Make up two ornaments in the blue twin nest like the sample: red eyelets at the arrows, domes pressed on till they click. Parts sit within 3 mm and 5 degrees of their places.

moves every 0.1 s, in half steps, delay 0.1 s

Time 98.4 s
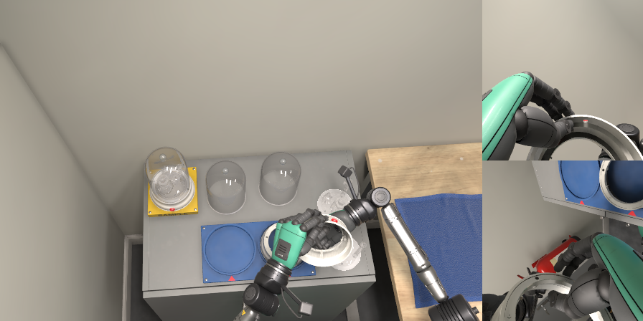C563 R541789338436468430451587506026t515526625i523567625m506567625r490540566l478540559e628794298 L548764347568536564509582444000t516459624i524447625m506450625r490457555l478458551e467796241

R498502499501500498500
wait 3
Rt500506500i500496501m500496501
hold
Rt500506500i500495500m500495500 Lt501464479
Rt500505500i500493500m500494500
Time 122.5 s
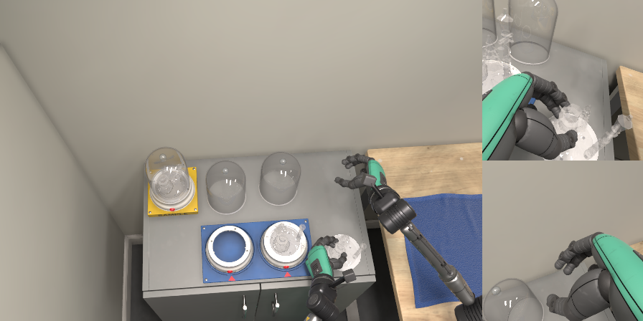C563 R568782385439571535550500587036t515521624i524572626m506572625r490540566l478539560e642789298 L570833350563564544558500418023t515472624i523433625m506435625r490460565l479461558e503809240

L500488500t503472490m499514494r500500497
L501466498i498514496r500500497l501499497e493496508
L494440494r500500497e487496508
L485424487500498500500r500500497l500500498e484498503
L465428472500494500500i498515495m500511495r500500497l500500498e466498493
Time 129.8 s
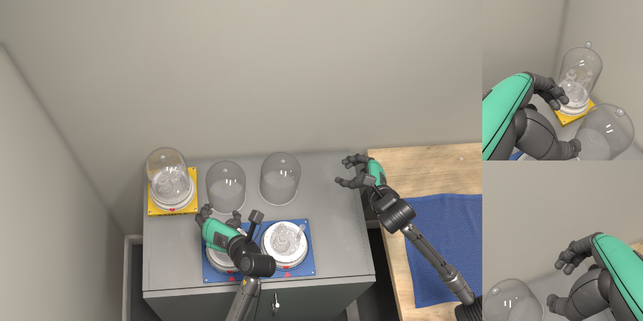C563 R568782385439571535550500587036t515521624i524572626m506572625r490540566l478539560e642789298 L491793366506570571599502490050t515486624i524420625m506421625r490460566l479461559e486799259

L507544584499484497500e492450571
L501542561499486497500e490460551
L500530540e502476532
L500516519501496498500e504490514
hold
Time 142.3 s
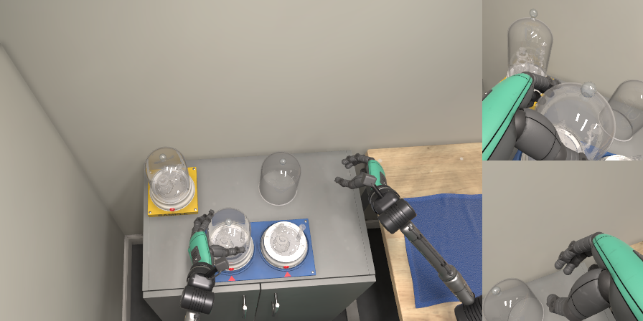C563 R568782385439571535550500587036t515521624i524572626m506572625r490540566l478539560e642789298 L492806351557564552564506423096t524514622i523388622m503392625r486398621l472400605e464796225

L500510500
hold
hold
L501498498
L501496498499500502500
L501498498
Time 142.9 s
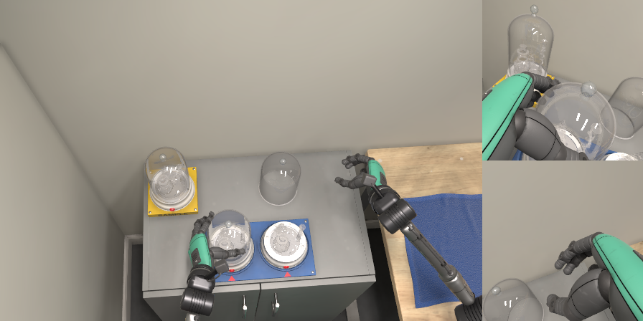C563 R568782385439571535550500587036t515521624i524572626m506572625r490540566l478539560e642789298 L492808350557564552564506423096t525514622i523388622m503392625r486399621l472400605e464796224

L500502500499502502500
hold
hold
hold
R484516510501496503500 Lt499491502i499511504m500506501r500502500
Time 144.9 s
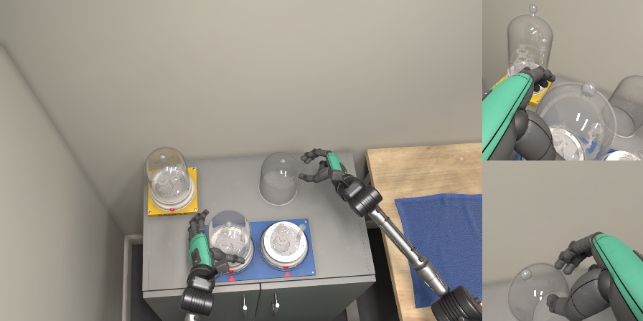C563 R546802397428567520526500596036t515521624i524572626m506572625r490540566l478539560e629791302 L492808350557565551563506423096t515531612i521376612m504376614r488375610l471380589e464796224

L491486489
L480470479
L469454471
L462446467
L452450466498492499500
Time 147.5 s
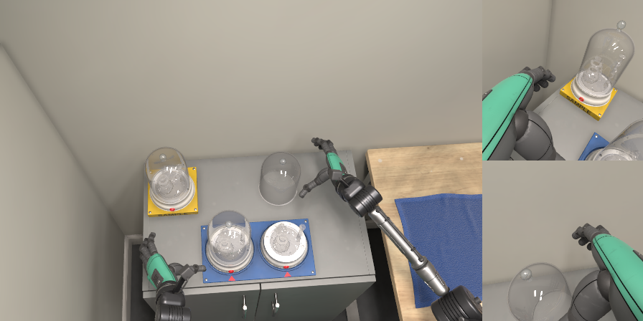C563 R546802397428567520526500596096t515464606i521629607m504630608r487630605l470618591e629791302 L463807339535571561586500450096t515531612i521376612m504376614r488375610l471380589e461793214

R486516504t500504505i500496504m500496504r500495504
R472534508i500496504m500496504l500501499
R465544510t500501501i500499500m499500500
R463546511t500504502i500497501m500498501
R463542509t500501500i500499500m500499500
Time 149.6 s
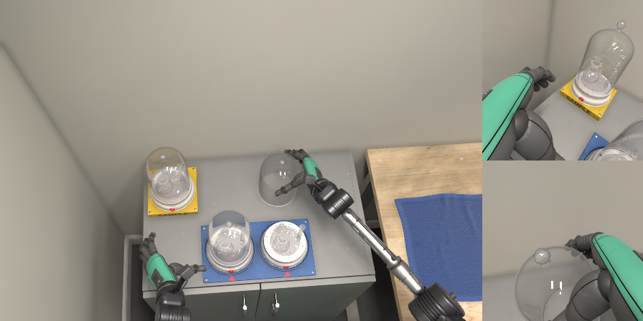C563 R533818401428567520526499597096t515479619i521610621m504608624r487606621l472600605e617791303 L463807339535571561586500450096t515531612i521376612m504376614r488375610l471380589e461793214

Rt501512503i500487505m500500499l499505498
Rt501522506i500483506m500498500
Rt500518506i499487504m500496501
R502488501t499519504i499482505m500491502r500497500l500499501
R502464501t498517504
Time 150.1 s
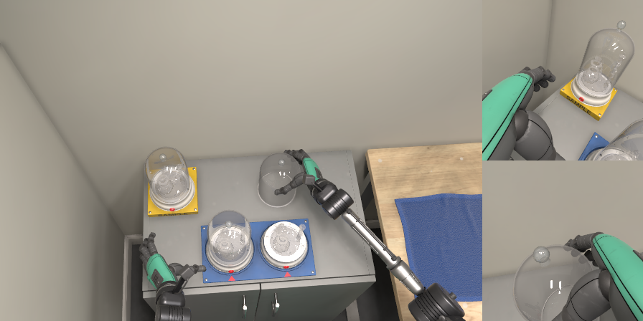C563 R533818401428567520526500597096t516483620i522609623m504609623r487604621l472602604e616791303 L463807339535571561586500450096t515531612i521376612m504376614r488375610l471380589e461793214

R501434496m500490502r501494501
R500412487500498500500i499480506r501493502
R502402475500496500500
R502398461500494500500e524486512
R503400451500494500500t498519504i498482505m501492501r501497501e524486510
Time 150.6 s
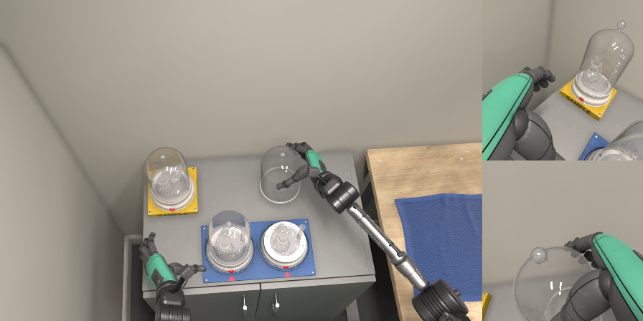C563 R533798397428567518525500597096t516482620i522608623m503607624r487602622l472599605e620788306 L463807339535571561586500450096t515531612i521376612m504376614r488375610l471380589e461793214

R503400446500494500500e520486511
R504408440500492500500
R505420426500490500500
R505436413500488500500
R507454408498488499500
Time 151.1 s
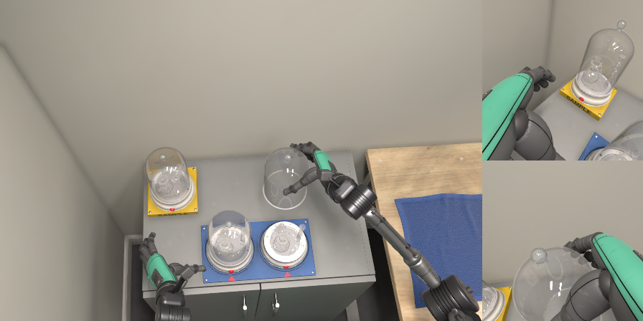C563 R534775381427567514519499598096t516482620i522608623m504607625r487602622l472599605e625787307 L463807339535571561586500450096t515531612i521376612m504376614r488375610l471380589e461793214

R507472408498488499500
R506484409500490500500e527512481
R504492422500490500500e524512483
R502498440e519508487
R501500463497494501500
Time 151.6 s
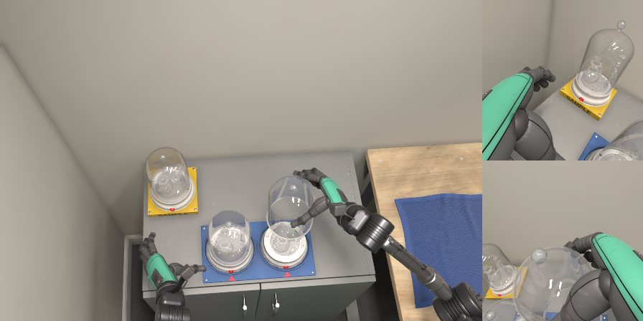C563 R536769359426567508510499599096t516482620i522608623m504607625r487602622l472599605e631790303 L463807339535571561586500450096t515531612i521376612m504376614r488375610l471380589e461793214

hold
R499498497500498500500t497519504i498483505m502493501r501498500
hold
R500500500
R504508501501500503500
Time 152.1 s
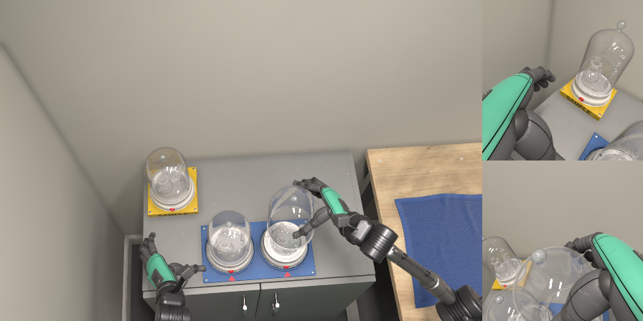C563 R536769355426567506509500600096t514482620i522608623m504608625r487603622l472599605e632790302 L463807339535571561586500450096t515531612i521376612m504376614r488375610l471380589e461793214

R510520507506500508500t499519504r501496501
R510542509508500509500
R506568506
R503588503
R500594500
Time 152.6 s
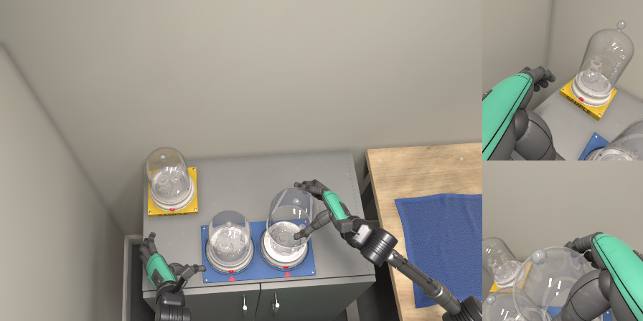C563 R537780357423563509508497600096t514482620i522608623m504608625r487602622l472599605e638795293 L463807339535571561586500450096t515531612i521376612m504376614r488375610l471380589e461793214

R498590499
R500582500e515514465
R502566501e512508475
R502548501t500519504e508506482
R500530500e502506488
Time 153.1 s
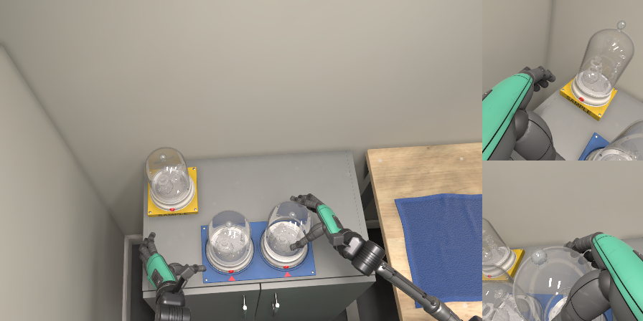C563 R537801357423563508508497600096t514482620i522608623m504608625r487602622l472599605e641799285 L463807339535571561586500450096t515531612i521376612m504376614r488375610l471380589e461793214

Re499504496
hold
hold
hold
hold
hold
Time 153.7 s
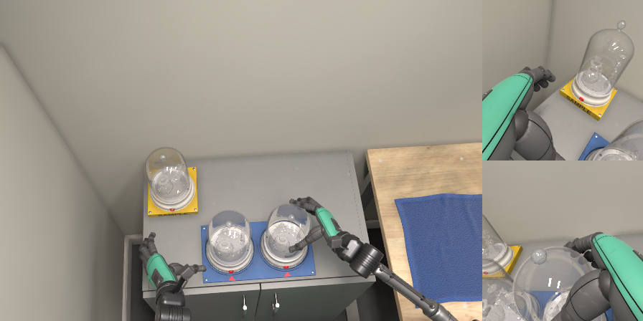C563 R537803357423563508508497600096t515482620i522608623m504608625r487602622l472599605e641799284 L463807339535571561586500450096t515531612i521376612m504376614r488375610l471380589e461793214

hold
R501498498t500519504i497484505
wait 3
R503504499
R501510496
R501514496
R501512498
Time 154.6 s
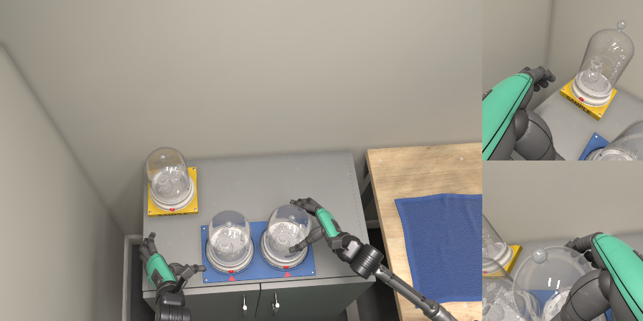C563 R537804356423563508508497600096t516482620i521608623m504608625r487602622l472599605e641799283 L463807339535571561586500450096t515531612i521376612m504376614r488375610l471380589e461793214

Rt498519504
R500502500
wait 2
R503512499t496519504
R503524499
R505532497
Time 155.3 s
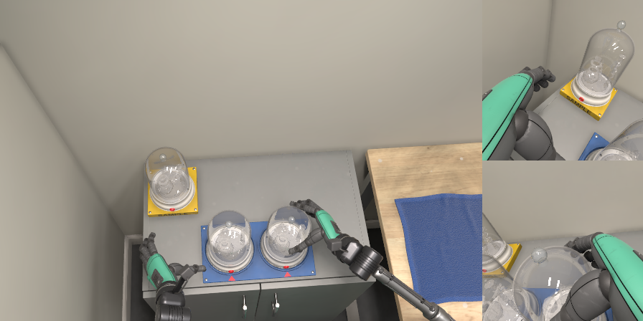C563 R537806356423563509508496600096t517482620i522608623m504608625r487602622l472599605e641800282 L463807339535571561586500450096t515531612i521376612m504376614r488375610l471380589e461793214

R505540497t493519504m501493501
R505542497t497519503i498482505m499492501r499497500
R507540498
R504538495
R498536493
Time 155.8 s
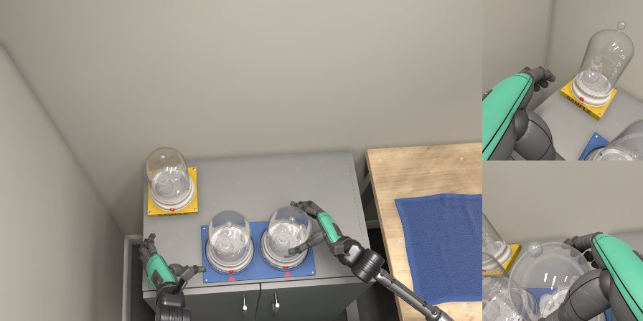C563 R539808356422562510507494600096t526484621i528610622m505608624r488602622l472599605e643800280 L463807339535571561586500450096t515531612i521376612m504376614r488375610l471380589e461793214

R493534496t491517503r500496501
R490534499492502498500
R491534503
R494534506
R498534508
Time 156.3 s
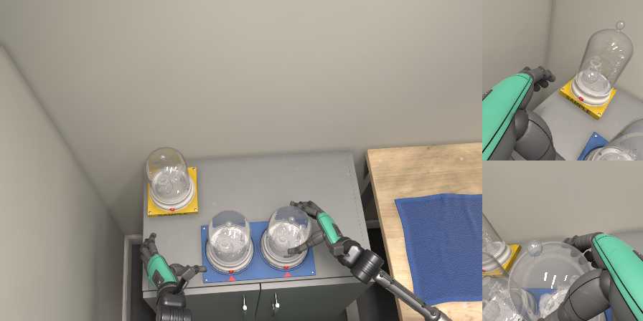C563 R538808356422562510508494599096t526484620i528610622m505608624r487601622l472599605e642800280 L463807338535571561586501450096t515531612i521376612m504376614r488375610l471380589e461793214

R502534507e504498501
R501534503e503498499
R498534499e499502496
hold
hold
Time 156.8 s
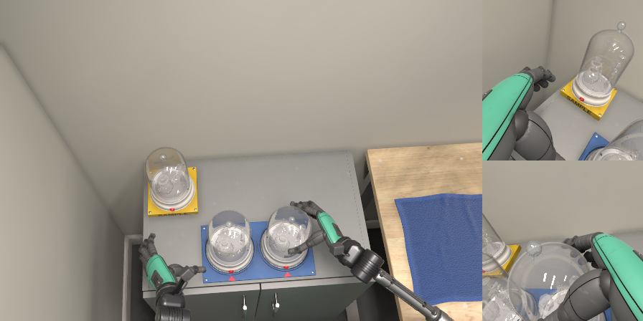C563 R538808356422562510508494599096t527483620i528610623m505607624r488601622l472599605e643800281 L463807339535571561586501450096t515531612i521376612m504376614r488375610l471380589e461793214

hold
R496522499
R496510499494502498500
R494498500497502501500
R494488500499500502500
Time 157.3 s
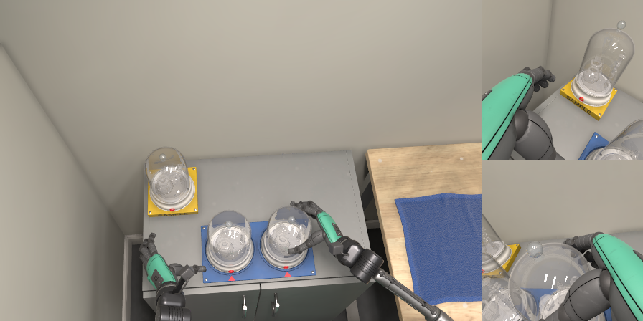C563 R538807356422562510509494599096t523483620i525610623m504607624r487601622l472599605e642800281 L463807339535571561586500450096t515531612i521376612m504376614r488375610l471380589e461793214

R496480499501500503500
R496476499t497518503
R498482499501500503500t500518503i498482505
hold
Rt501518503
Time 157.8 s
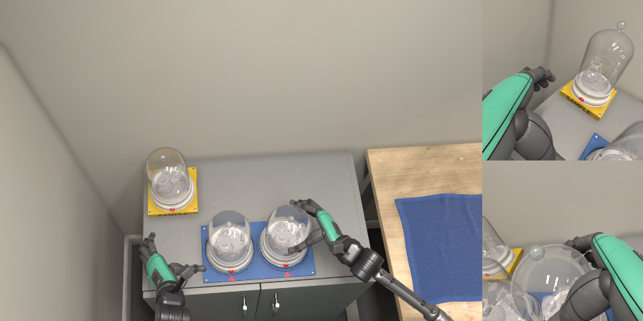C563 R537804356422561511509494599096t521483620i524609623m503607624r486602622l472599605e642800281 L463807339535571561586500450096t515531612i521376612m504376614r488375610l471380589e461793214

hold
R502500501
R504506501498496499500
R508512502498494499500
R506514502t501518503r500497501
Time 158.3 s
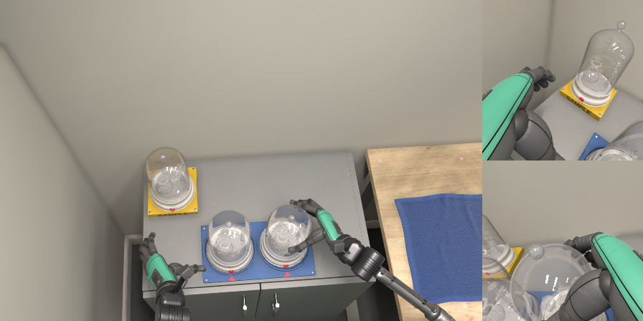C563 R538805356421561508506494600096t522483620i524609623m503607624r486601622l472599605e643799282 L463807339535571561586500450096t515531612i521376612m504376614r488375610l471380589e461793214

R504514499
R501510498
hold
R500500500
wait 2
R500496500500498500500
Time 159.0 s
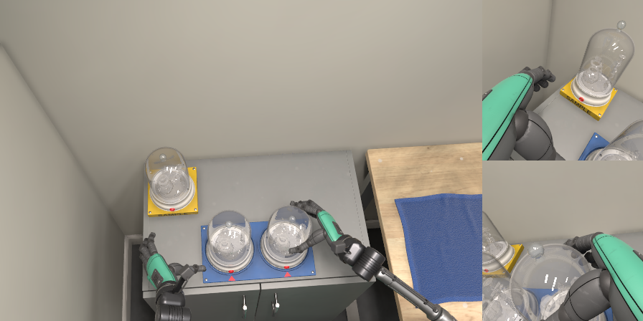C563 R538807356421561508506494600096t524484620i524609623m503607625r486601622l472599605e643799281 L463807339535571561586500450096t515531612i521376612m504376614r488375610l471380589e461793214

R500494500
R500496500500498500500
R503502499502498501500t498518503m501492501r501498500
hold
hold
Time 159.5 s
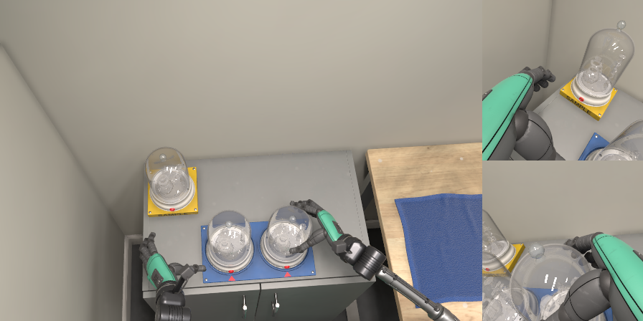C563 R538807356421561507504494600096t524484620i524609623m502607625r486601622l472599605e644799282 L463807339535571561586500450096t515531612i521376612m504376614r488375610l471380589e461793214

hold
R500500500t502514503i499487504m501494501r500498500
Rt499504502i500496502m500498501r500499500l500501500
Rt500499500i500501500m500501500r500501500
Rt499499499i500501499m500501499r500502500
Rt500499499i500502499m500502498r500503500l500502499
Rt500499499i500502498m500503498r500503500l500502499
Rt499497498i499508495m500508496r500507498l500505497
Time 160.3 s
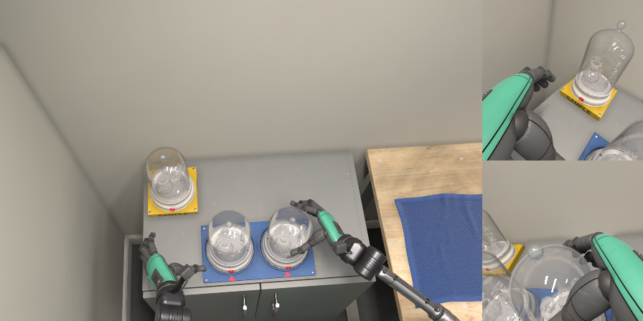C563 R539807356421561507504493600096t523479619i525611622m502609623r485604622l472601604e644799281 L463807339535571561586500450096t515531612i521376612m504376614r488375610l471380589e461793214

Rt495489493i498516488m501513492r501515492l500514490
Rt492488491i497518485m502512492r502518489l499518486
Rt494493495i498508492
Rt497500500i499500499r501507495
Rm500501499
